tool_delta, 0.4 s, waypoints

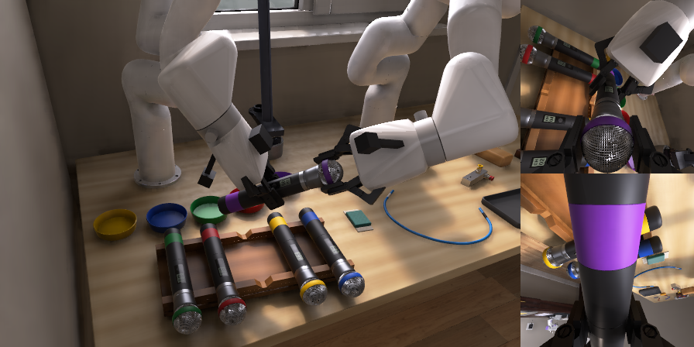R 37 411 616, 59 81 -2, 14 -8 99, 34. L 138 357 597, -86 47 16, -21 -63 75, 46. Camera 585, 2 52 85, 100 -4 0

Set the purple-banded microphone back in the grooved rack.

R500500499500499500466 L500500500500500385491
